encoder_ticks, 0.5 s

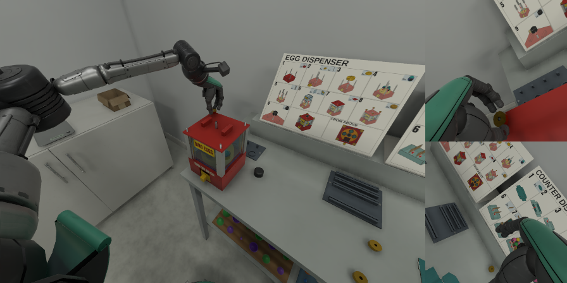R joints 130 94 -102 104 96 -74 -4, 459 -440 1087, -1 1 -100, 96 26 -1, 96, tips 15 -12 123, 24 106 124, 6 106 126, -10 41 66, -22 39 60. L joints 111 57 -99 93 79 -62 32, 605 264 1027, -3 1 -100, -99 12 3, 27, tips 16 -25 125, 24 -67 126, 6 -67 125, -10 -41 62, -22 -40 56. Torso joints 248. Base. Head 25 34. Camera 133 37 1309, 68 35 -65, 42 -91 -5
3525,3113,884,3231,3144,1208,2005,96,15,-12,123,24,106,124,6,106,126,-10,41,66,-22,39,60,3313,2701,919,3101,2952,1345,2413,27,16,-25,125,24,-67,126,6,-67,125,-10,-41,62,-22,-40,56,248,0,0,2048,2330,2438

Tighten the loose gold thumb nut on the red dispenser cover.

3526,3112,885,3231,3144,1206,2005,96,15,-12,123,24,106,124,6,106,126,-10,41,65,-21,39,60,3346,2571,870,3079,2797,1069,3007,21,15,-26,125,24,-61,126,6,-62,125,-10,-40,66,-21,-39,60,247,0,0,2048,2329,2439
